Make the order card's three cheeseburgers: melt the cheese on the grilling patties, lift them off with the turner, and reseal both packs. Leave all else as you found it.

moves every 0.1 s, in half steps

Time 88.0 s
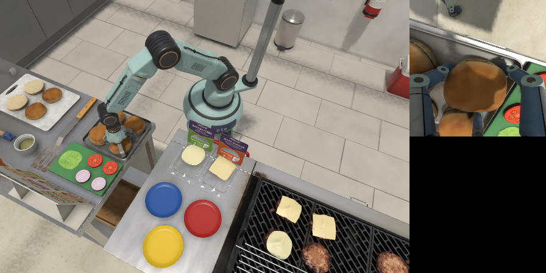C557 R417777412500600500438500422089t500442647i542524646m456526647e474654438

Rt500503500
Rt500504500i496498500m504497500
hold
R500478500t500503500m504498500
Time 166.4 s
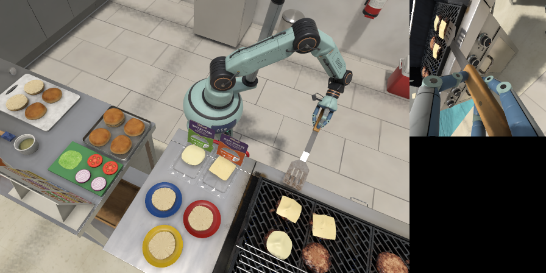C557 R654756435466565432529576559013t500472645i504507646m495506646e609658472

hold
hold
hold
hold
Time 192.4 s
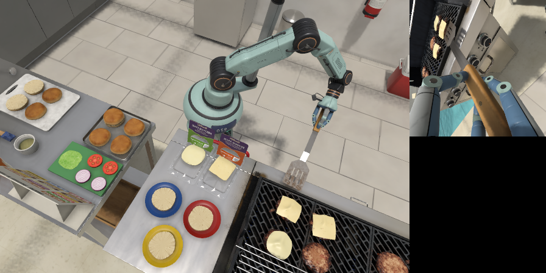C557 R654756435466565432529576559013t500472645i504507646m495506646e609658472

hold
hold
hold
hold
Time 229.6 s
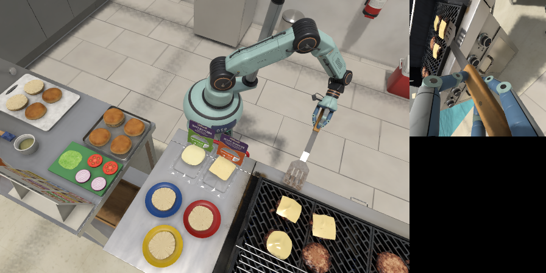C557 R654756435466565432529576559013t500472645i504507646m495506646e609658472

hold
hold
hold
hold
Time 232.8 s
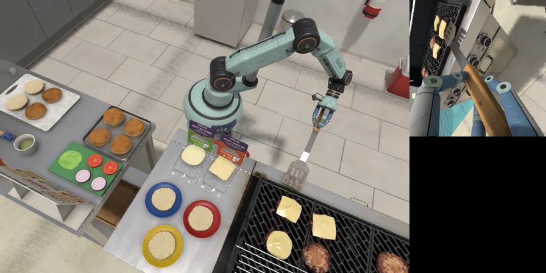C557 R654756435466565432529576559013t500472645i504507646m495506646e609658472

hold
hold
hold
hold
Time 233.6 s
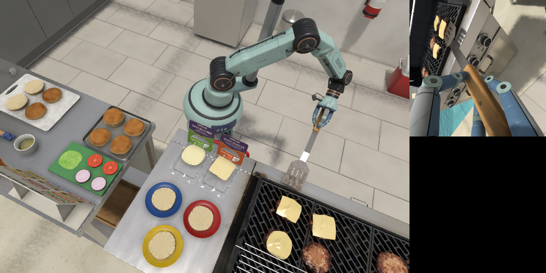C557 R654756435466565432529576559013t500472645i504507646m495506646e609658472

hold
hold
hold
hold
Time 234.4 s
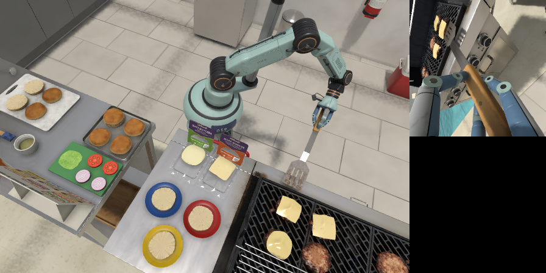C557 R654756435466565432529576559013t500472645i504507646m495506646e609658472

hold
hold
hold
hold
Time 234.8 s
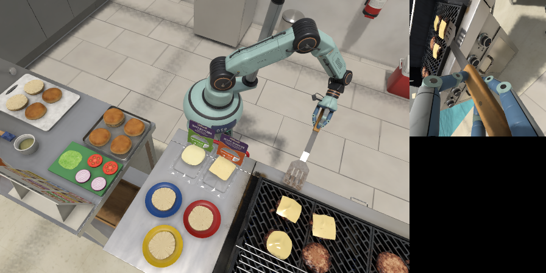C557 R654756435466565432529576559013t500472645i504507646m495506646e609658472

hold
hold
hold
hold
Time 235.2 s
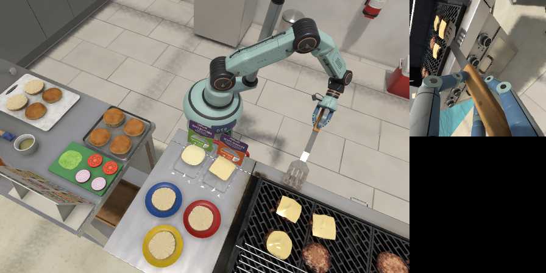C557 R654756435466565432529576559013t500472645i504507646m495506646e609658472

hold
hold
hold
hold
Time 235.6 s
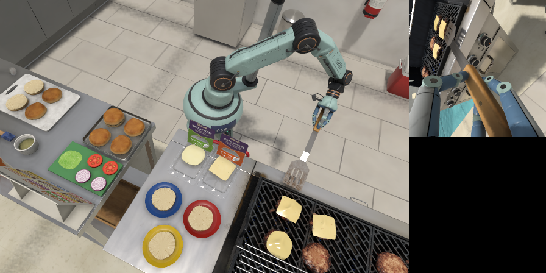C557 R654756435466565432529576559013t500472645i504507646m495506646e609658472

hold
hold
hold
hold
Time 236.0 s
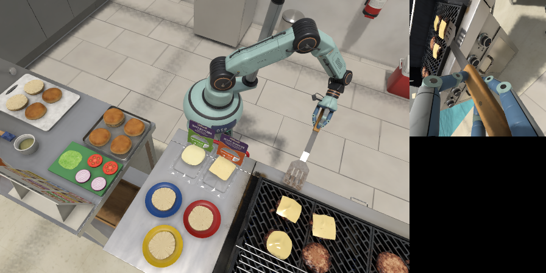C557 R654756435466565432529576559013t500472645i504507646m495506646e609658472

hold
hold
hold
hold
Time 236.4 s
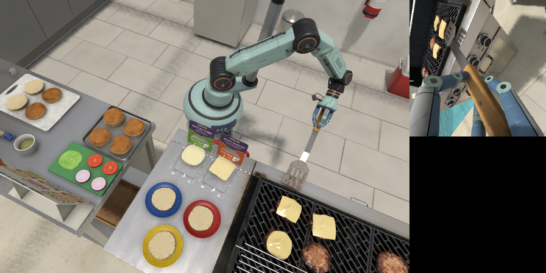C557 R654756435466565432529576559013t500472645i504507646m495506646e609658472

hold
hold
hold
hold
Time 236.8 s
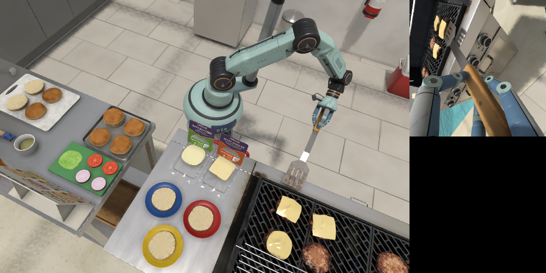C557 R654756435466565432529576559013t500472645i504507646m495506646e609658472

hold
hold
hold
hold
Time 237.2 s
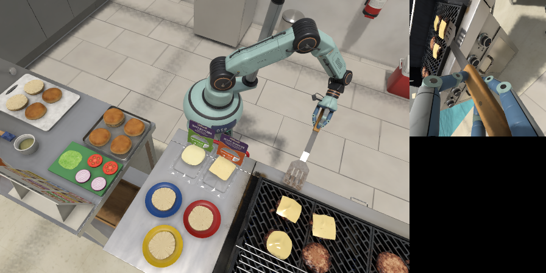C557 R654756435466565432529576559013t500472645i504507646m495506646e609658472

hold
hold
hold
hold
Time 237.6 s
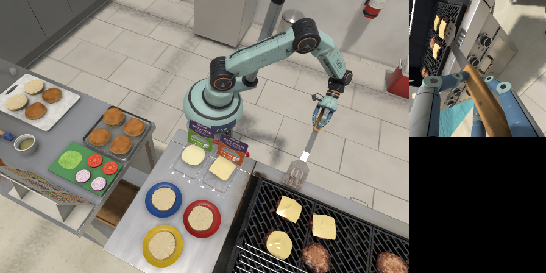C557 R654756435466565432529576559013t500472645i504507646m495506646e609658472

hold
hold
hold
hold
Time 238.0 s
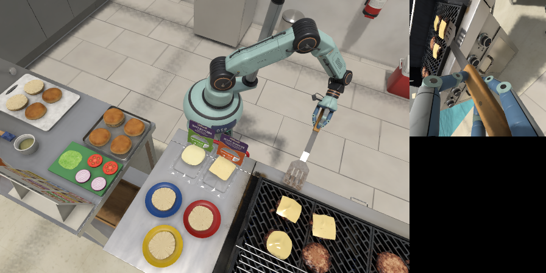C557 R654756435466565432529576559013t500472645i504507646m495506646e609658472

hold
hold
hold
hold
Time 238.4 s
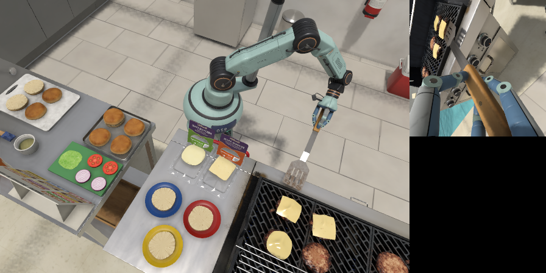C557 R654756435466565432529576559013t500472645i504507646m495506646e609658472

hold
hold
hold
hold
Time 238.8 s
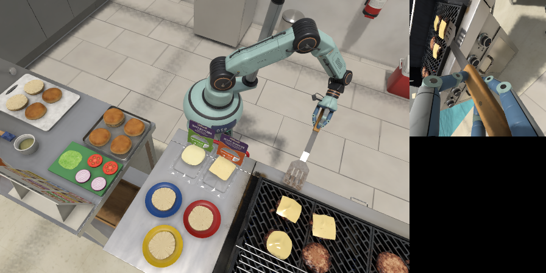C557 R654756435466565432529576559013t500472645i504507646m495506646e609658472

hold
hold
hold
hold
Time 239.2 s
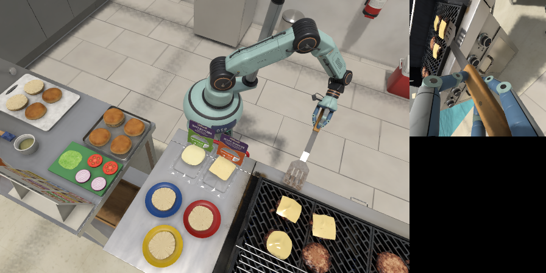C557 R654756435466565432529576559013t500472645i504507646m495506646e609658472

hold
hold
hold
hold
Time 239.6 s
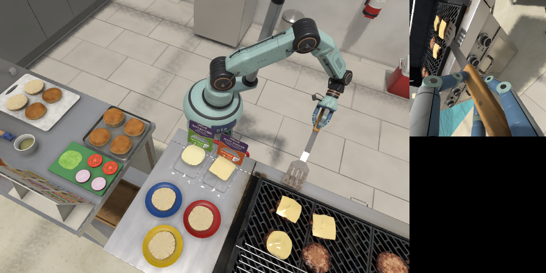C557 R654756435466565432529576559013t500472645i504507646m495506646e609658472

hold
hold
hold
hold
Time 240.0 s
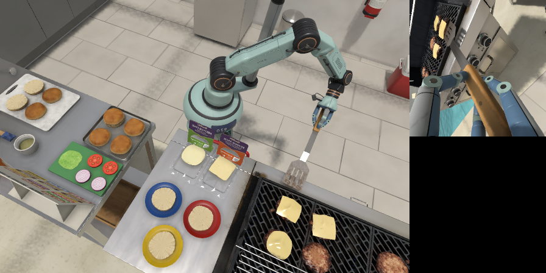C557 R654756435466565432529576559013t500472645i504507646m495506646e609658472

hold
hold
hold
hold
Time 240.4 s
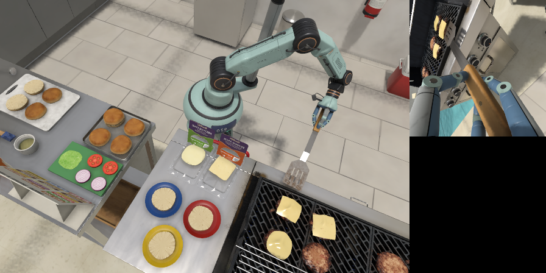C557 R654756435466565432529576559013t500472645i504507646m495506646e609658472

hold
hold
hold
hold
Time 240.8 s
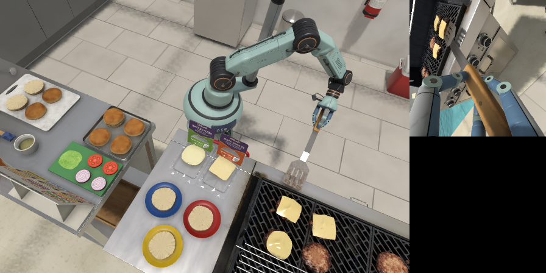C557 R654756435466565432529576559013t500472645i504507646m495506646e609658472

hold
hold
hold
hold
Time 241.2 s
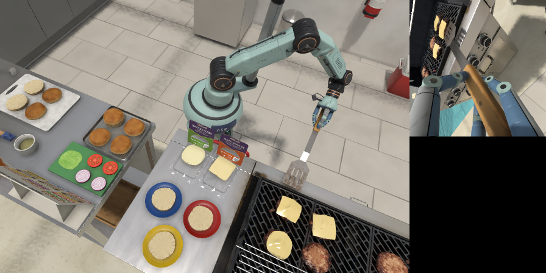C557 R654756435466565432529576559013t500472645i504507646m495506646e609658472

hold
hold
hold
hold
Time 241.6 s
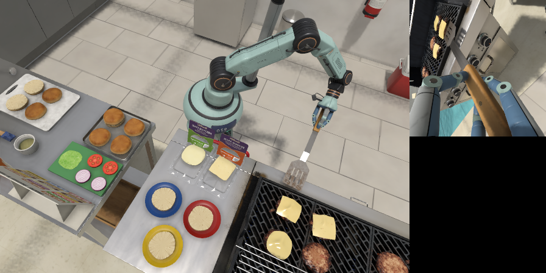C557 R654756435466565432529576559013t500472645i504507646m495506646e609658472

hold
hold
hold
hold
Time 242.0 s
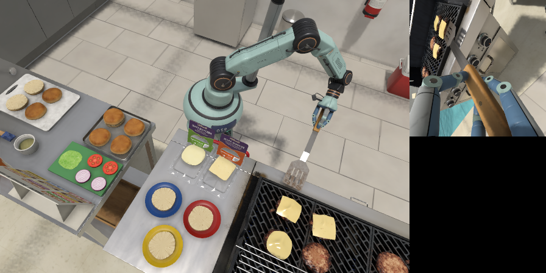C557 R654756435466565432529576559013t500472645i504507646m495506646e609658472

hold
hold
hold
hold
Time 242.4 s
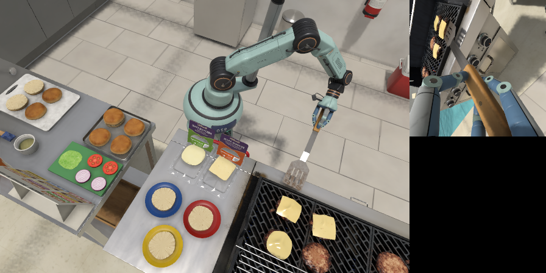C557 R654756435466565432529576559013t500472645i504507646m495506646e609658472

hold
hold
hold
hold
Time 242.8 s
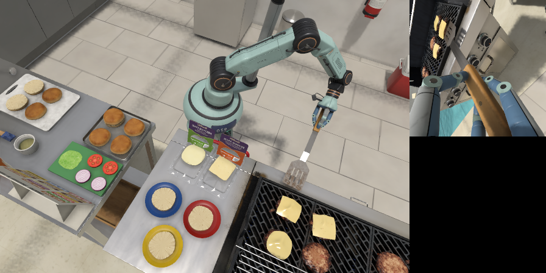C557 R654756435466565432529576559013t500472645i504507646m495506646e609658472

hold
hold
hold
hold
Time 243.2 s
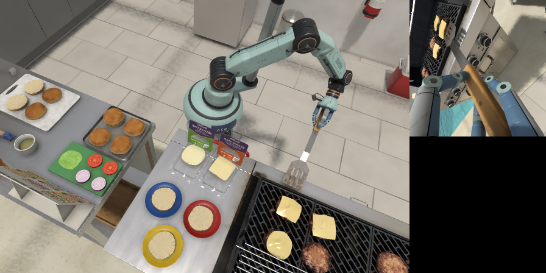C557 R654756435466565432529576559013t500472645i504507646m495506646e609658472

hold
hold
hold
hold
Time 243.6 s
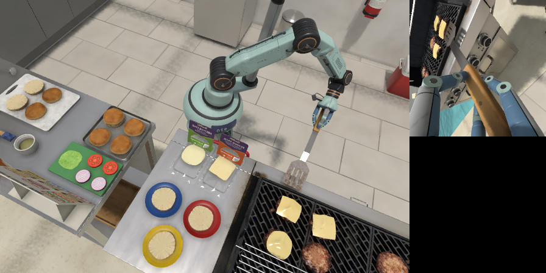C557 R654756435466565432529576559013t500472645i504507646m495506646e609658472

hold
hold
hold
hold
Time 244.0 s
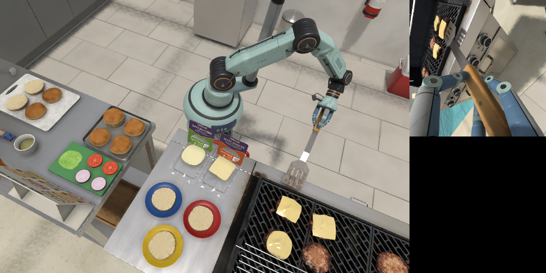C557 R654756435466565432529576559013t500472645i504507646m495506646e609658472

hold
hold
hold
hold
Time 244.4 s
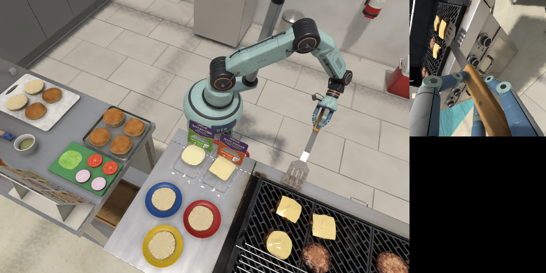C557 R654756435466565432529576559013t500472645i504507646m495506646e609658472

hold
hold
hold
hold
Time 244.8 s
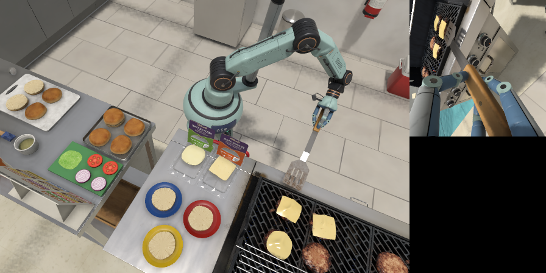C557 R654756435466565432529576559013t500472645i504507646m495506646e609658472

hold
hold
hold
hold
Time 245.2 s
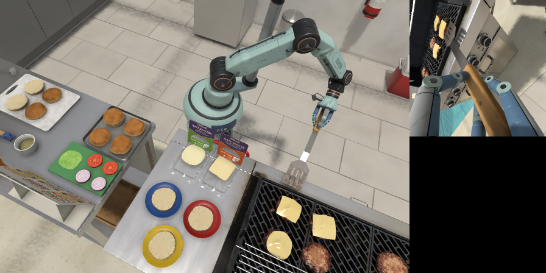C557 R654756435466565432529576559013t500472645i504507646m495506646e609658472

hold
hold
hold
hold
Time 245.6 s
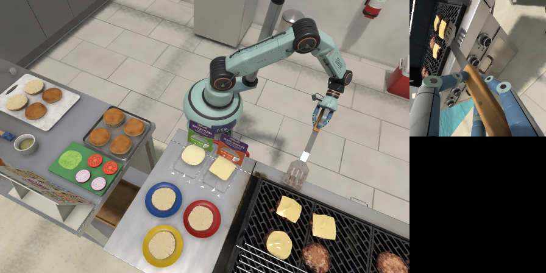C557 R654756435466565432529576559013t500472645i504507646m495506646e609658472

hold
hold
hold
hold
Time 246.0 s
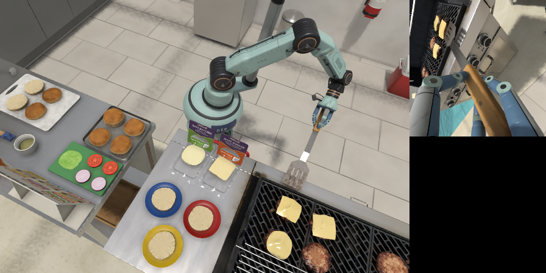C557 R654756435466565432529576559013t500472645i504507646m495506646e609658472

hold
hold
hold
hold
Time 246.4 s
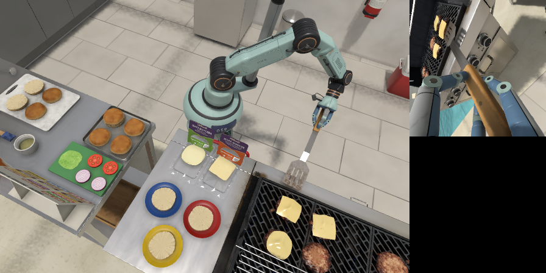C557 R654756435466565432529576559013t500472645i504507646m495506646e609658472

hold
hold
hold
hold
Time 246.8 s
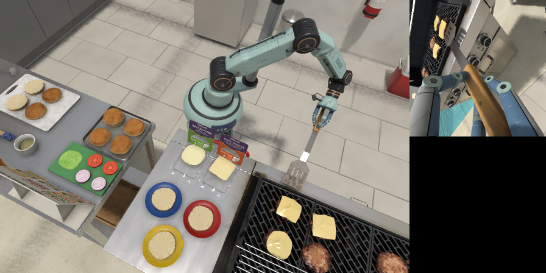C557 R654756435466565432529576559013t500472645i504507646m495506646e609658472

hold
hold
hold
hold
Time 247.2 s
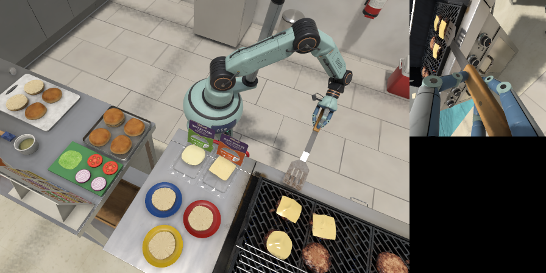C557 R654756435466565432529576559013t500472645i504507646m495506646e609658472

hold
hold
hold
hold
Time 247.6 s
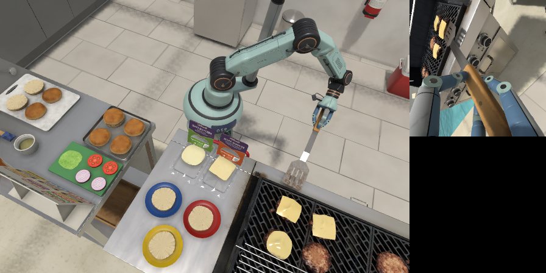C557 R654756435466565432529576559013t500472645i504507646m495506646e609658472

hold
hold
hold
hold
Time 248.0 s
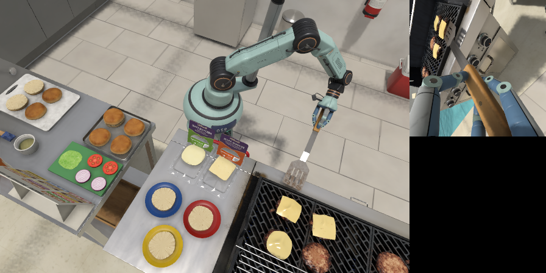C557 R654756435466565432529576559013t500472645i504507646m495506646e609658472

hold
hold
hold
hold
